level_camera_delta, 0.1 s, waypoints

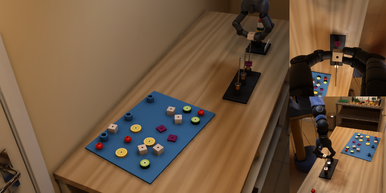R 386 702 1353, 0 100 0, 88 0 -48, 24, tips 0 -24 158, 15 22 160, -15 22 160. Base. Camera 897, -5 58 81, 100 8 0

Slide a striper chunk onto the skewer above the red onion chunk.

R500505498500501499486t500501499i500498499m500498499 B500500500
